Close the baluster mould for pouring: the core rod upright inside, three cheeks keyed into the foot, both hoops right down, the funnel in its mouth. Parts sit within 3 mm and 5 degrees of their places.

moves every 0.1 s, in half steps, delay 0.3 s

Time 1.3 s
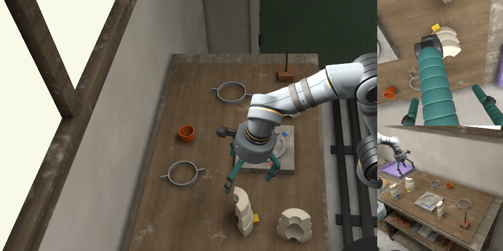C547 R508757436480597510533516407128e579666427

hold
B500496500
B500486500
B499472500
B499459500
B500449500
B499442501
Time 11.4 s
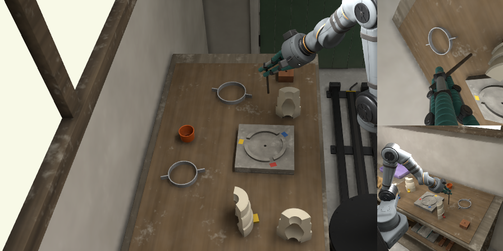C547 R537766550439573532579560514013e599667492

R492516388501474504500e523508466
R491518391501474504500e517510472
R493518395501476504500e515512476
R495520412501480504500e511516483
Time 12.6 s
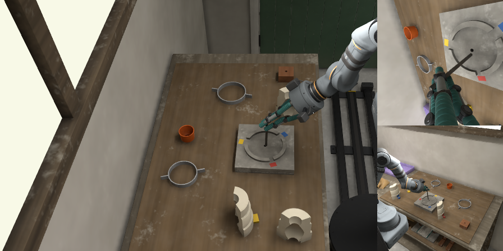C547 R532777499426568504562564546013e606674479

R499504506
R498506508
R499508510
R499506510
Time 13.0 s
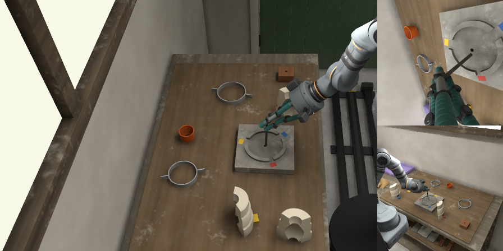C547 R532777499426567504561565546013e606674479

R499504506
hold
R500502500
R500504500
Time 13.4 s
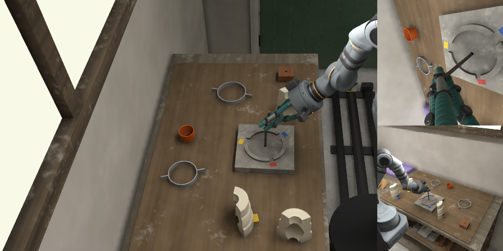C547 R532779501426567504561565545013e605675481

R500506500
R500510500
R500510500
R500510500
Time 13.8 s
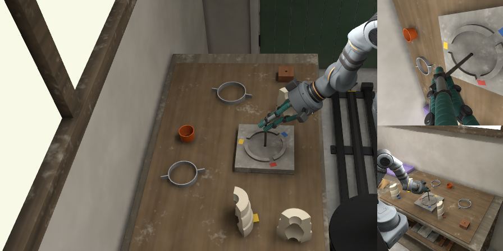C547 R532779501426567504561565546013e604675482

R500510500
R500510500
R500510500
R500510500
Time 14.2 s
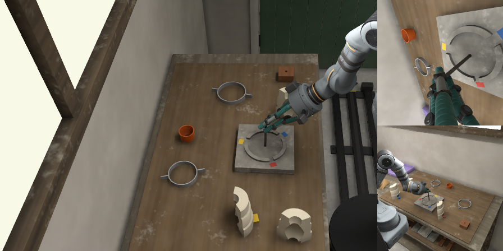C547 R532782501426567504561565545013e603677483

R500512500
R500510500
hold
hold
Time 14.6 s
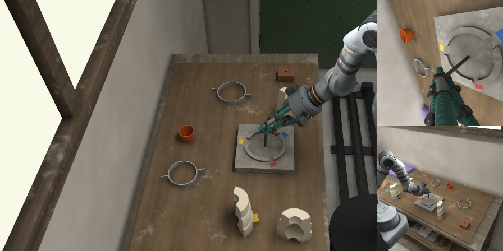C547 R532784501426567504561565546013e602678484

R500502500
R502500499502500499514
R502500499500500500504
R500500500500500500532
hold
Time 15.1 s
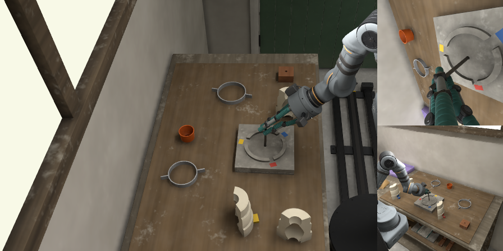C547 R532785501426567504561565545013e601679485

hold
hold
hold
hold
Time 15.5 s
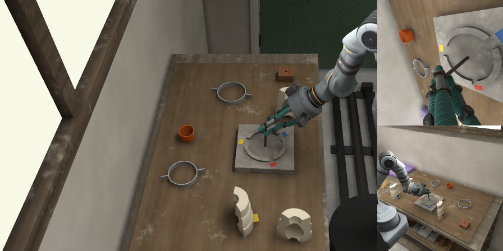C547 R532785501426567504561564546021e601679485

hold
hold
hold
hold
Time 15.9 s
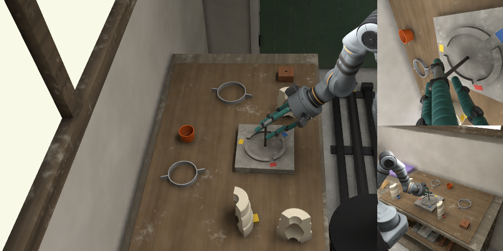C547 R532785501426567504561564546046e601679485

hold
R504494499
R509486499
R514474500
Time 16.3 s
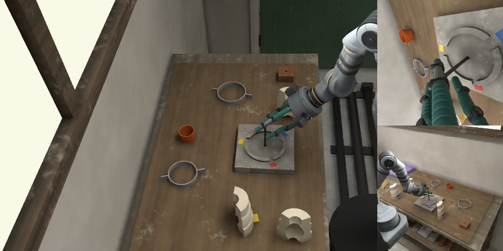C547 R532785501426567504561564546046e601679484

R519462500
R522450493501498497500
R522444483503496493510
R519450464508490487500e557464434
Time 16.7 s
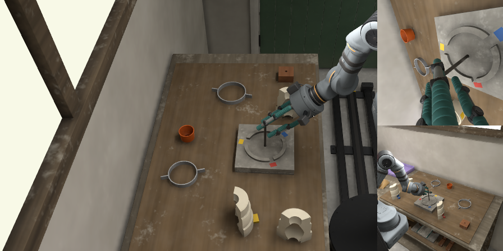C547 R534781501426567504561565546046e604676483

R516458444511486481500e557472429
R513472432513484480500e543480438
R507486426514482477500e527484449
R504496430512482478500
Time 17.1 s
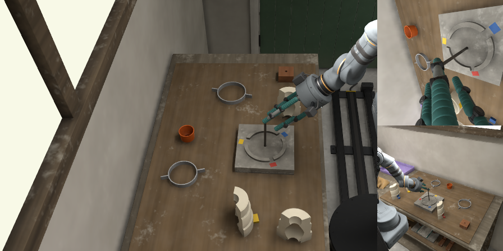C547 R538770497429571504563560550052e614668472

R503500446510486482500
R505502453507488486500
R505502456504488488500
R505502456503488486500
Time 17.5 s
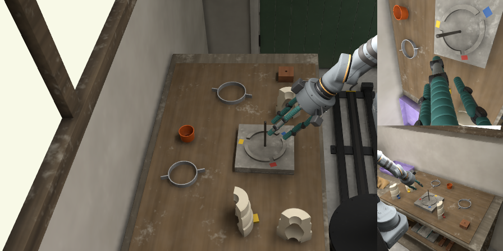C547 R540766482441581503564544564056e622664461

R507500448506486484500
R508500435507484481500
R507502426507482478500
R507502416510478475500
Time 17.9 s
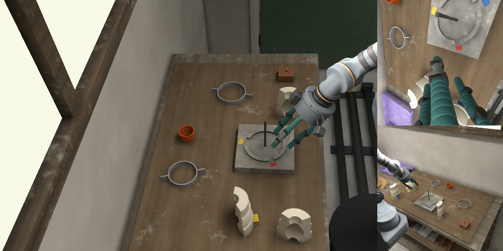C547 R541766472449586503561534571056e622664459

R509502404509472473500
R510502395507470471500
R511502392505468471500
R510504395503468472500
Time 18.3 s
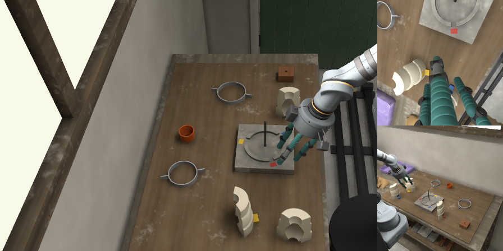C547 R543766456464593502555519582056e619665455

R508506399500468471500
R507508412498472475500
R506512432497478481500
R505514456497486488500
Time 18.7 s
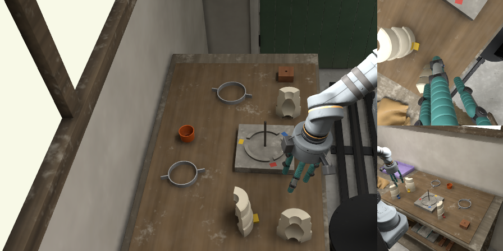C547 R545766434484599502537504593056e608668448

R503512479497494495500
R500508493
R499502498497498499500
R500500500
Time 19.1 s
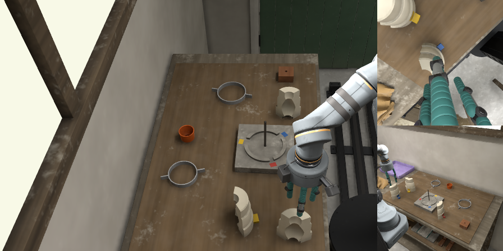C547 R546769418499600501522499598056e597673441

hold
hold
R498504501500502500500
R495508503
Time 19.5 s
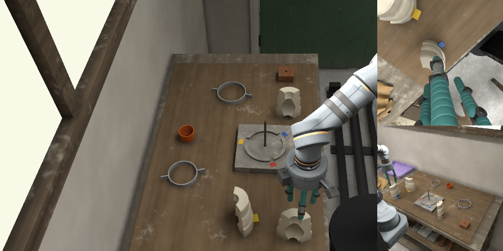C547 R546770417500600500520500598056e596673441

R492514505500502500500
R488520508500502500500
R490526507500502500500
R495528503
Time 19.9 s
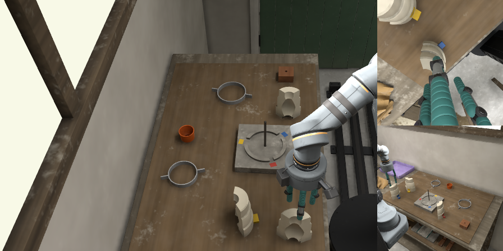C547 R546771418500600500521500598056e595674441

R499526498
R499520498500500500460
R500512500500500500460
R498508501499500503460
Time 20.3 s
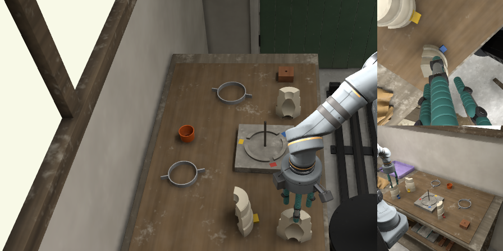C547 R544777419501600500522500597056e592675441

R500504500498500501460
R502500499500500500460
hold
hold
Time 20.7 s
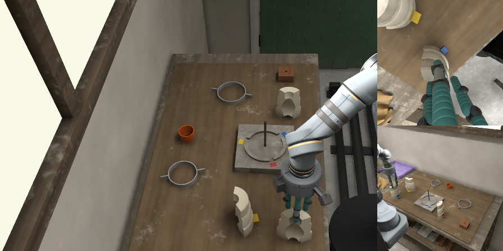C547 R544779419500600500522500597037e591676440

R501494502
R502486506500502500500
R500476519500506500500
R502468537500510500500
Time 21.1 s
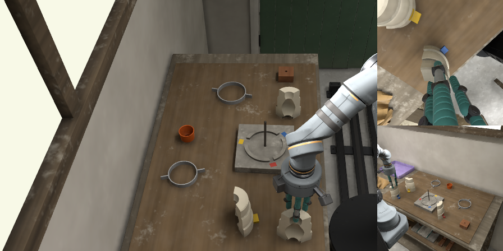C547 R544779419500600500522500597036e591676440

R504462562500514500500
R504462583500520500500e525480538
R506466597500524500500
R508470600500526500500
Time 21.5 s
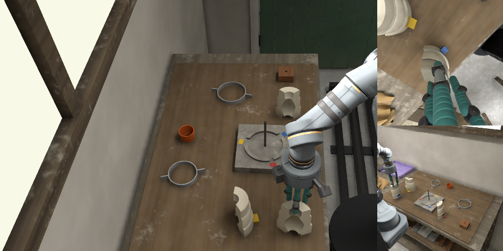C547 R545774424500600500528500596036e593674443

R506470604502526499500
R506472604502526499500
R506476604502526499500
R507480605502526499500
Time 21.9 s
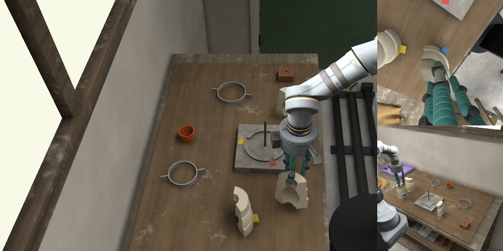C547 R546767445500600499545501589036e599669452

R505490607502526499500
R505500607502526499500
R505504607502526499500
R507506605500526500500
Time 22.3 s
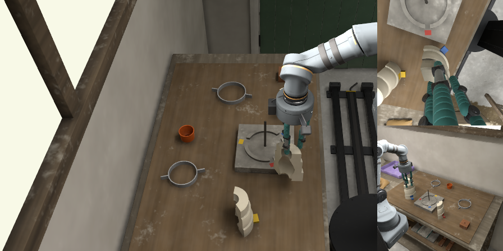C547 R547763468500600499561501579036e602666461

R508508607500526500500
R506508604502524499500
R498508588502522499500
R489510564503518501500
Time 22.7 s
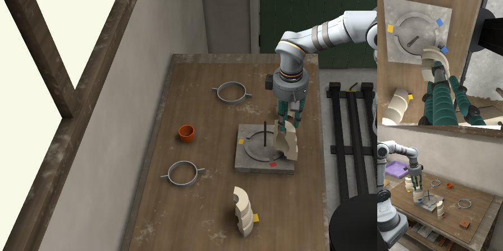C547 R548764491500600499576501565036e599666470

R481510534501512502500
R475508509501506502500
R478504495
R486502493
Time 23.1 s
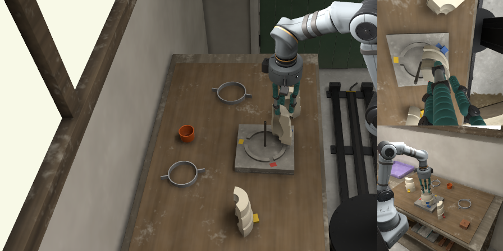C547 R547767508501600499585500553036e593667480

R494500494
hold
hold
hold
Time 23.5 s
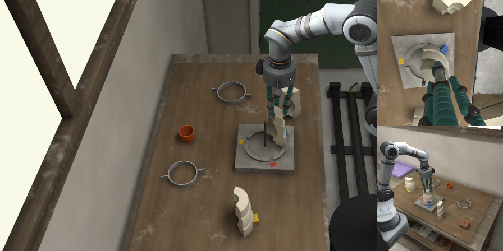C547 R543768508500600500586500552036e589669481

R496498498
R493498497
R492498495
R491498494
R490498495
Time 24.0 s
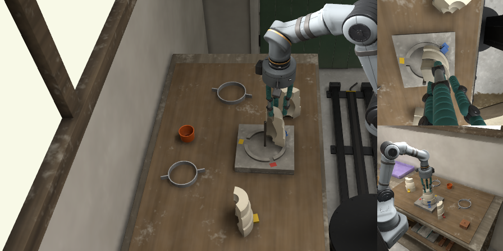C547 R542768507500600500586500552036e589669481

R491498497
hold
R500500500
R502500499
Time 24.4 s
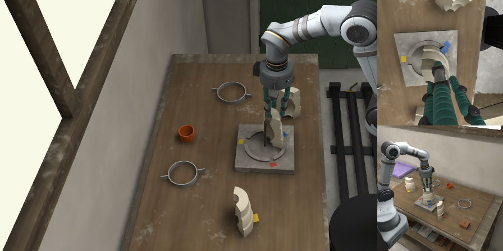C547 R540768506500600500586500552036e588669481

R502500499
R500504500
R500506500
R501506502
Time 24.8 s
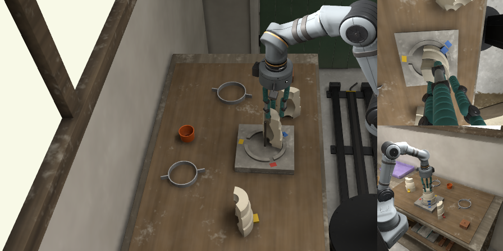C547 R540769506500600500586500552036e587669481

R503506501
R503506501
R503504501e499508498
R501502502
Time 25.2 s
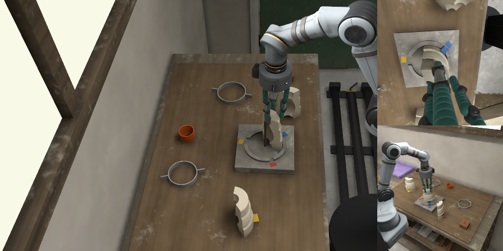C547 R540771506500600500586500552036e587670482

hold
hold
R500498500
R501500502500500500515
